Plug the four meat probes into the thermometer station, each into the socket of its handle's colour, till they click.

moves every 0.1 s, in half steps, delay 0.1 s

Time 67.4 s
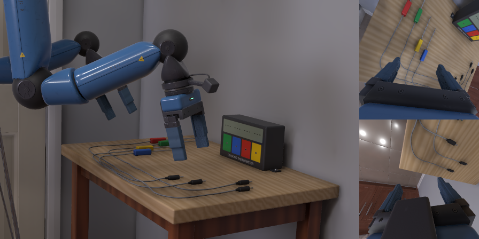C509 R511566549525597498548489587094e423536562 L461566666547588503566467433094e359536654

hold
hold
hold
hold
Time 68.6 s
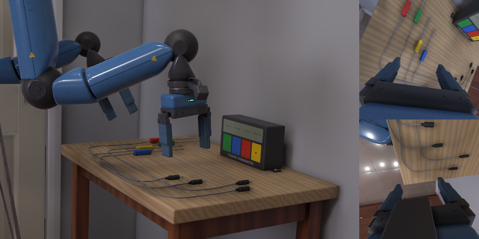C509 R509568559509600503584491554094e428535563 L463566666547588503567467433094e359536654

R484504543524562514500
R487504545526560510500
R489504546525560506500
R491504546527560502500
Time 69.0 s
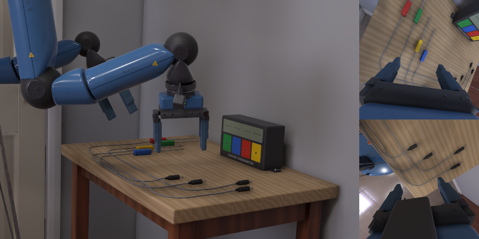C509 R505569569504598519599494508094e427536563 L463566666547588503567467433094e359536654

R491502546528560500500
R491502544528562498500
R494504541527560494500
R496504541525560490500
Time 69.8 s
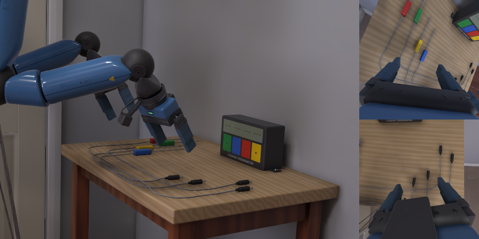C509 R503571588544583535565498424094e401535563 L463566666547588503567467433094e359536654

R497502523512540486500
R499502518507524491500
R498502514503512495500
R499502508
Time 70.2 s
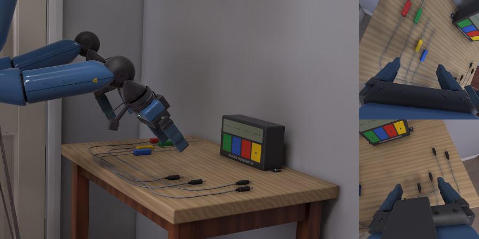C509 R502571593560575527542500409094e390532557 L462566666547588503567467433094e359536654

hold
R498500500500500500500
R498500500
hold
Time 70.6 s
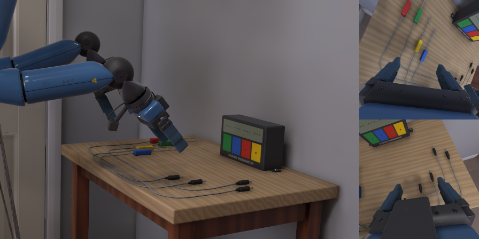C509 R502571594560575527541500409094e390532556 L463566666547588503567467433094e359536654

hold
R500518502500500500460
R501540506500500498460
R499560508502500498460
R499574506502500498500
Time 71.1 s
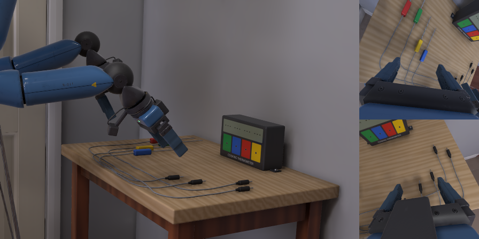C509 R502576594560575527541500409094e390532556 L463566666547588503567467433094e359536654

R498564502
R498546502500500500460
R500528500500500500468
R500516500
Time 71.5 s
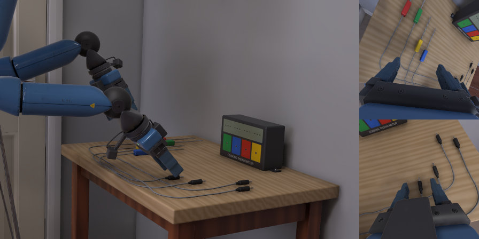C509 R502589595561574528541500409051e391532556 L463566666547588503567467433094e359536654

R500508500
R500502500
hold
R500500500500500500466
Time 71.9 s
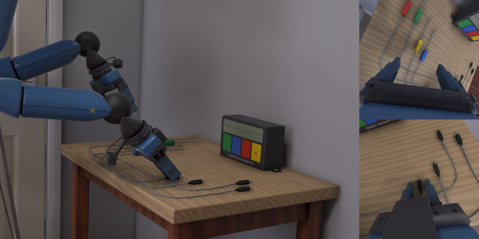C509 R502592595561574528541500409034e392532556 L463566666547588503567467433094e359536654

hold
hold
hold
hold
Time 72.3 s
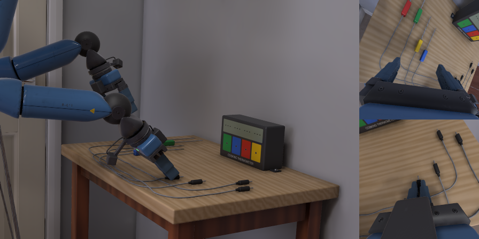C509 R502592595561574528541500409010e392532556 L463566666547588503567467433094e359536654

hold
R507484509
R518468524500498500500
R529464546500496500500
R539468567500494500500
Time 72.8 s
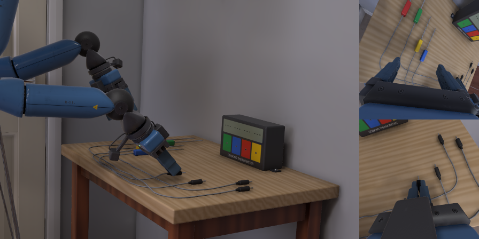C509 R504588598561574528542500409010e394533556 L462566666547588503567467433094e359536654

R542474578500494500500
R543480582500494500500
R545486584500494500500
R545492582500494500500
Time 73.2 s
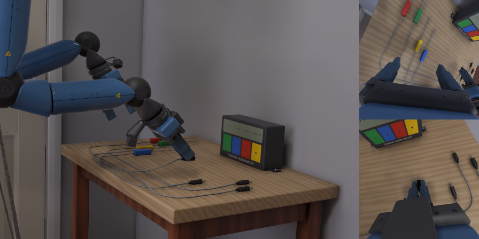C509 R513583614560574530546500411009e408536559 L463566666547588503567467433094e359536654

R547494582502494500500
R549496579502494500500
R551498579500494500500
R552500575
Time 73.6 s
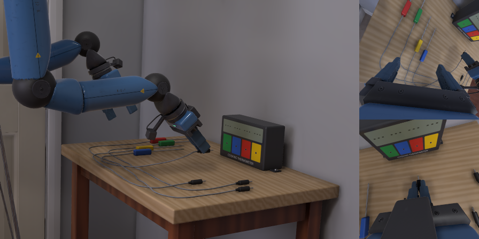C509 R524581632559574533549500413009e423536568 L463566666547588503567467433094e359536654

R548502561
R539502545
R529500530
R519498515
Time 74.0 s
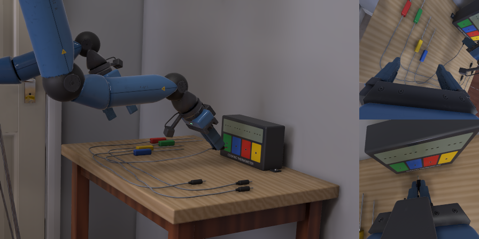C509 R535582646558574534551500414009e437533578 L463566666547588503567467433094e359536654

R509500505
R504500501
hold
hold
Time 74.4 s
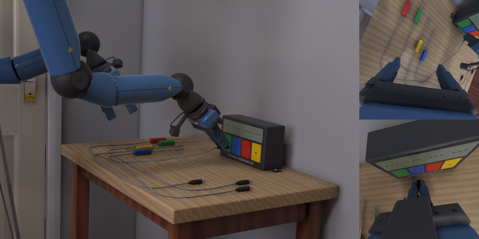C509 R538582648558574534551500414009e440531581 L463566666547588503567467433094e359536654

hold
R507500505500498500500
R516498510
R518498511
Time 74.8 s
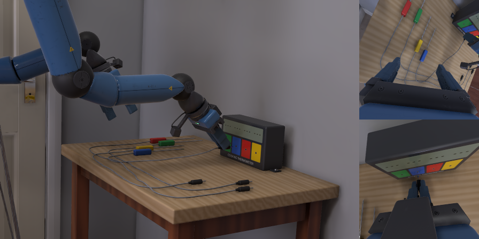C509 R539582649558574534551500414009e440531581 L462566666547588503567467433094e359536654

R516498510
R516500510
R518498511
R527498516
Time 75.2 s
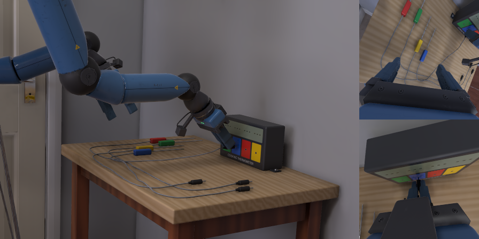C509 R542582651558574534551500414010e444529584 L462566666547588503566467433094e359536654

R531498519
R534496521503500495500
hold
R524498514
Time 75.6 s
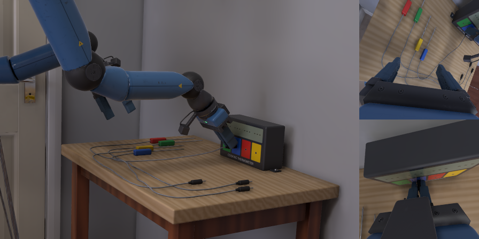C509 R544582652556576534551500414010e448527586 L461566665547588504566467433094e359536654

hold
R520498513
R509498505
R495498497
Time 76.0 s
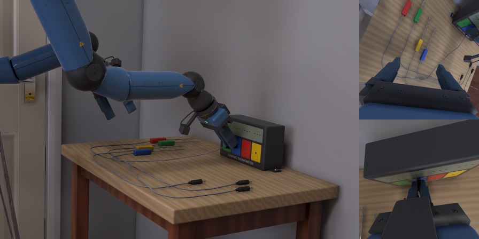C509 R544582652557575534552500414010e447528586 L462566666547588503566467433094e359536654

R493500497
R493500497
hold
hold
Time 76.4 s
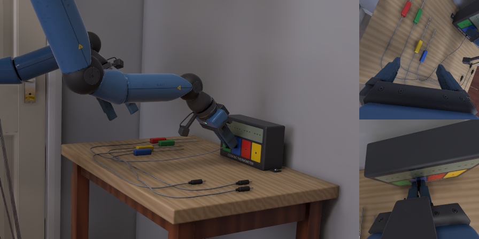C509 R544582652558574535552500414010e445529584 L463566667547588503567467433094e359536655

R493498497500500500524
hold
hold
hold
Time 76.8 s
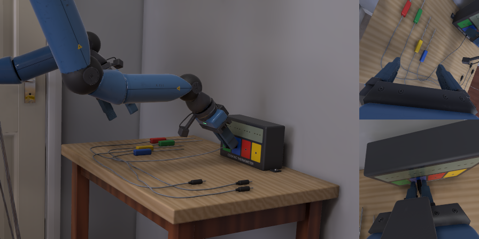C509 R544582651558573535552500414023e445529584 L463567666547588503567467433094e359536654

hold
hold
R502502502
hold
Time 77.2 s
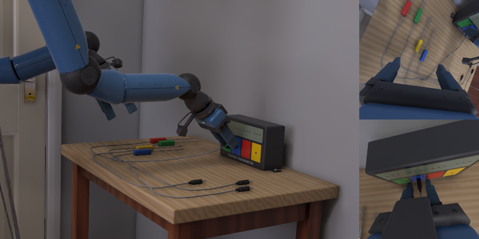C509 R543582651558573535552500414034e445529584 L462566666547588503566467433094e359536654

hold
hold
hold
hold
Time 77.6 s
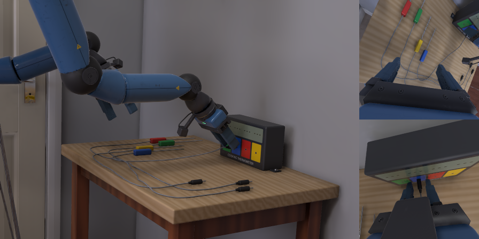C509 R543582651558573535552500414034e445529584 L463566666547588503567467433094e359536654

R490486487
R479474471
R469476442
R461482419500502500500
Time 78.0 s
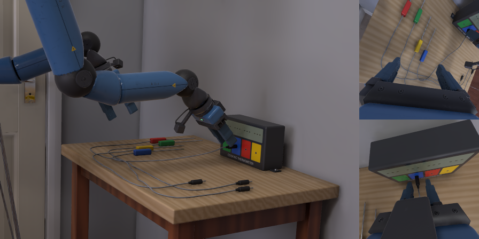C509 R540578647558573535552500414034e442531581 L463566666547588503567467433094e359536654

R459490405
R461498403500502500500
R465506404500502500500
R465510404500502500500
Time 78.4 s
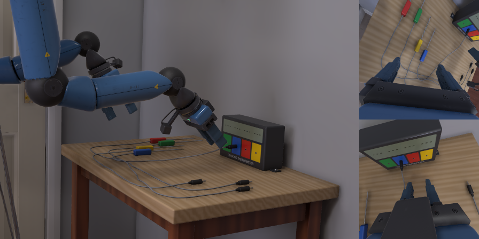C509 R531577626559573534550500414034e428535570 L462566666547588503566467433094e359536654

R465510406500504498500
R465510404
R465508404500502500500
R464508408500502500500
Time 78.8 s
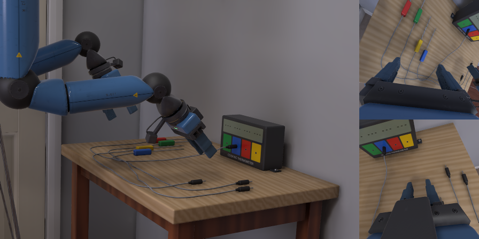C509 R522579603560573534549500413034e410536562 L463566666547588503566467433094e359536654

R467508420
R476508437
R483504458500502500500
R490504473
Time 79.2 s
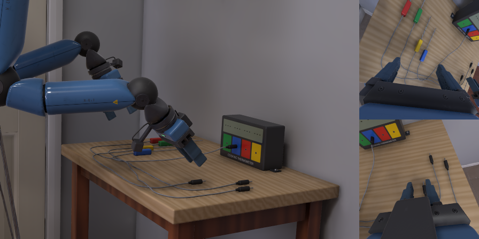C509 R517580589560573533548500412034e403535562 L462566666547588503566467433094e359536654

R496502486
hold
hold
hold
R504516499
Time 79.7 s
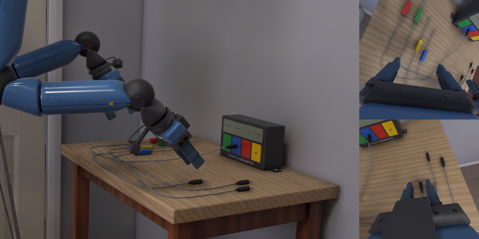C509 R516581587560573533548500412034e401535563 L463566666547588503567467433094e359536654

R506536501500498500500
R506542501
R504538501
R500528500
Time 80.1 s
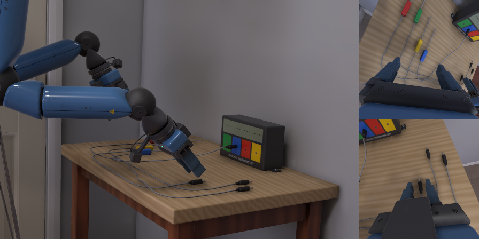C509 R517587587560573534549500413034e402535563 L463566666547588503567467433094e359536654

R498518500
R500508500
R500502500
hold
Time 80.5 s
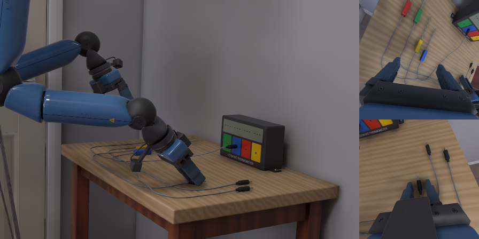C509 R517592587560573533549500413034e403535563 L463566666547588503567467433094e359536654

R500500500498500500466
hold
hold
hold
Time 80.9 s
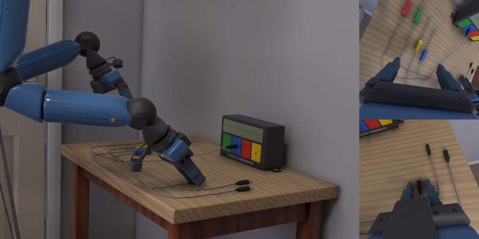C509 R517592587560573533549500413032e403535563 L463566666547588503567467433094e359536654

hold
hold
hold
hold
R507484509
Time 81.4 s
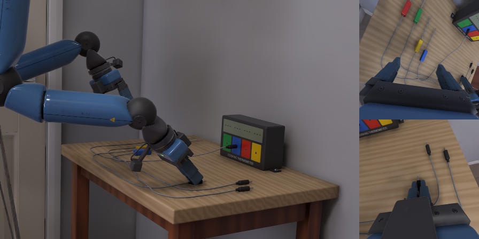C509 R517592587560573533549500413010e403535563 L463566666547588503567467433094e359536654

R515466520500498500500
R531460542
R544462564500498500500
R548472576
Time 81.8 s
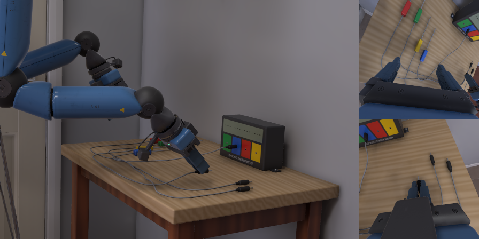C509 R523584596559573533550499413010e410536562 L462566666547588503567467433094e359536654

R551482579500498502500
R553490579500496502500
R555492579
R556496574500498500500
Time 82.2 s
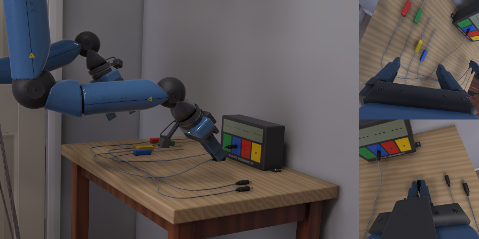C509 R534581611558574534551500414010e422536565 L463566666547588503567467433094e359536654

R557500570500498500500
R552502559
R544500546
R531500530
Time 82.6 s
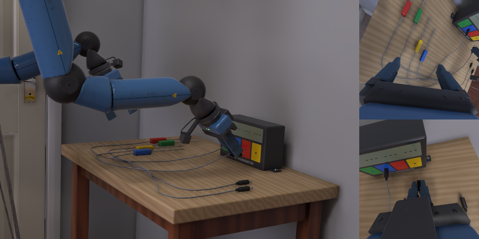C509 R546582625558574535552500414010e437533572 L463566666547588503567467433094e359536654

R521500515
R511500504
hold
hold
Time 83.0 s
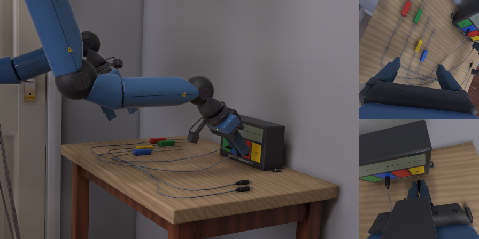C509 R550582629558574535552500414010e443531576 L463566666547588503567467433094e359536654

hold
R507500505
R516498510
R518498509
R516500510
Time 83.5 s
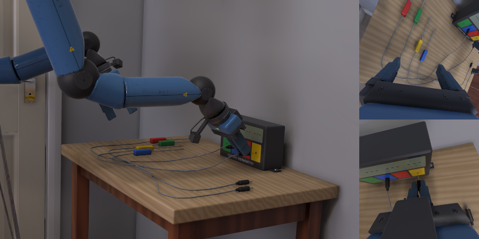C509 R552582629558574535552500414010e445531576 L462566666547588503567467433094e359536654

R516498510
R518498511
R525498516
R529498518
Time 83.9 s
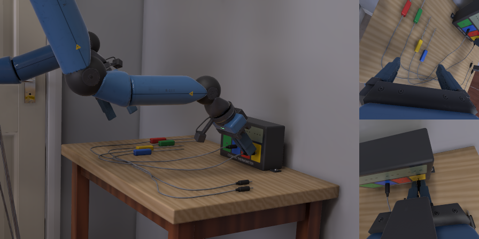C509 R555582631557574535552500414010e449529578 L462566666547588503566467433094e359536654

R527498516
hold
hold
hold
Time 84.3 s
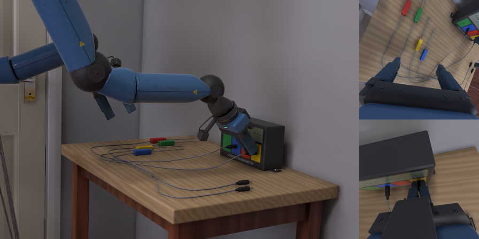C509 R556582632556576534552500414010e452527580 L462566666547588503566467433094e359536654

R507498503
R495498497
R493498497
hold
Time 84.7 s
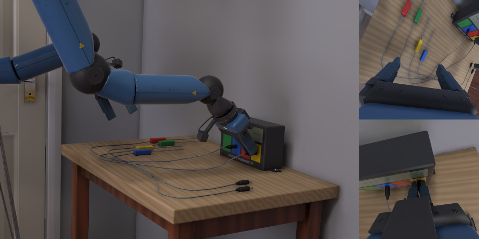C509 R556582632557574534552500414010e450528579 L463566666547588503567467433094e359536654

hold
R496498499500500500524
hold
hold
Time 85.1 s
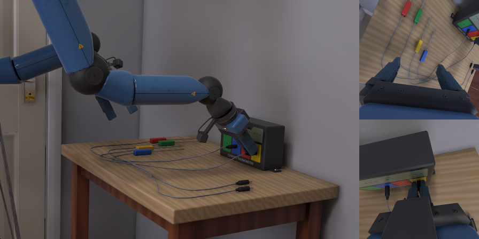C509 R556582632558574534552500414010e450528579 L463566666547588503567467433094e359536654

hold
hold
hold
R500500500
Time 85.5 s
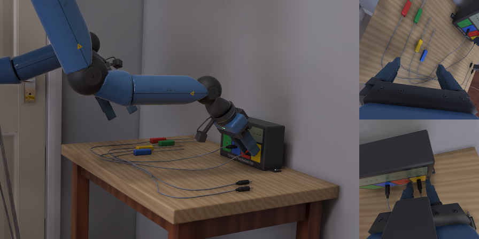C509 R555582632558574534552500414034e449529578 L462566666547588503566467433094e359536654

hold
hold
hold
hold
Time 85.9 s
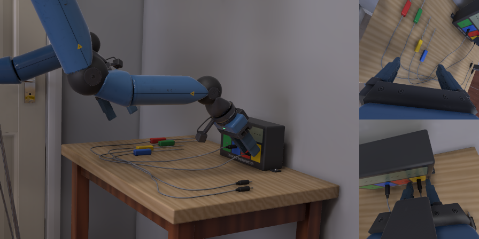C509 R555582632558574534552500414034e449529578 L463566666547588503567467433094e359536654

R492484489
R484472474502500498500
R480474446
R478484422502500498500
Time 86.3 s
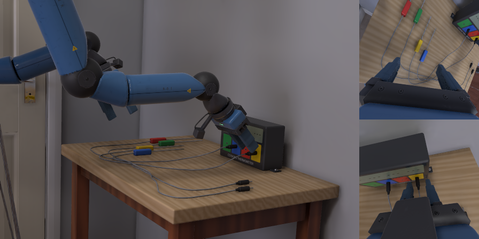C509 R553578628558573535552500414034e446530577 L463566666547588503567467433094e359536654

R480496412503500495500
R482506410503500495500
R484512409501502496500
R487514413501502496500
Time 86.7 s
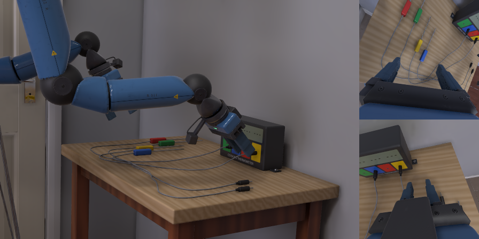C509 R548578608560571536552500414034e437534569 L462566666547588503566467433094e359536654

R486512425
R489510439502500498500
R492506459
R494504475
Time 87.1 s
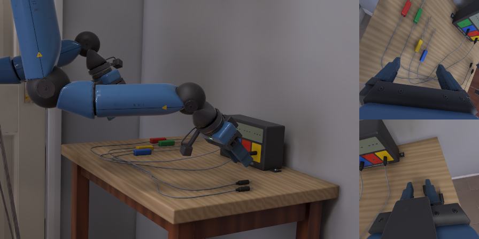C509 R546580593562569537551500414034e430535565 L463566666547588503566467433094e359536654

R498502488
R499500496
hold
hold
hold
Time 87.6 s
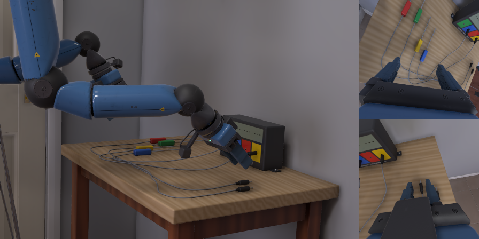C509 R545580590562569537551500414034e429535564 L463566666547588503567467433094e359536654

R502518502
R507538503
R507542503
R504536501
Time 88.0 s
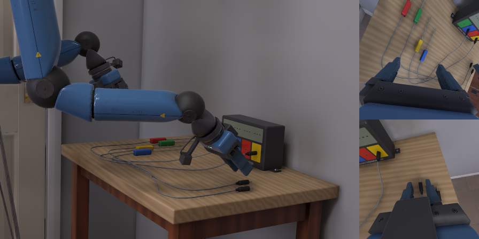C509 R546586591562569537551500414034e430535564 L462566666547588503567467433094e359536654

R502528500
R500520500
hold
hold
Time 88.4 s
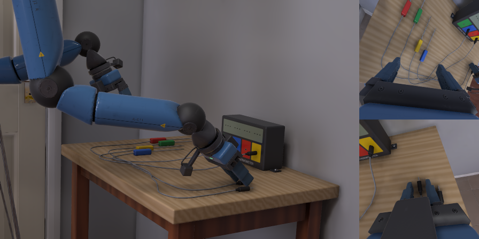C509 R546592591562569537551500414034e432535564 L463566666547588503567467433094e359536654

hold
R500500500500500500466
hold
hold
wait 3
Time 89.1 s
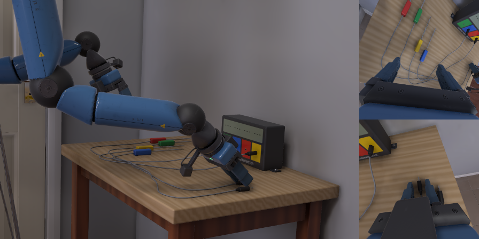C509 R546592591562569537551500414024e432535564 L463566666547588503567467433094e359536654

hold
hold
hold
hold
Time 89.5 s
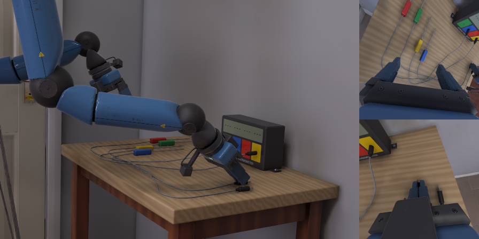C509 R546592591562569537551500414007e432535564 L463566666547588503567467433094e359536654

hold
hold
R497480509
R493460523
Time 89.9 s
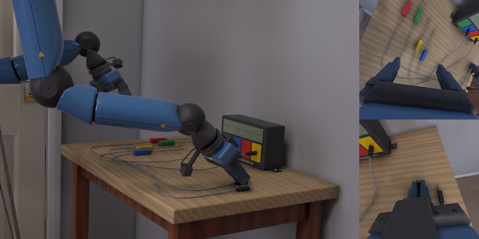C509 R546591591562569537551500414010e432535564 L463566666547588503567467433094e359536654

R484452551
R473452577
R468460592
R465474599
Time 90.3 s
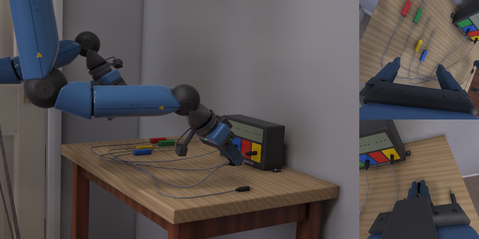C509 R542581604562569536551500414010e428535566 L463566666547588503567467433094e359536654

R465484601
R465490603502498500500
R468494604
R471498604
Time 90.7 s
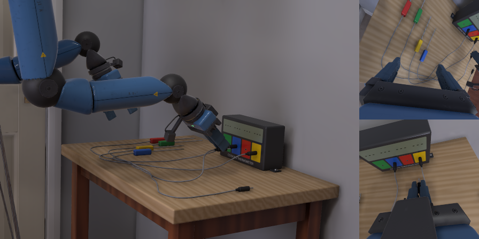C509 R534578630562569537551500414010e427535569 L463566666547588503567467433094e359536654

R475504603500498500500
R479508602
R491512586
R502514568
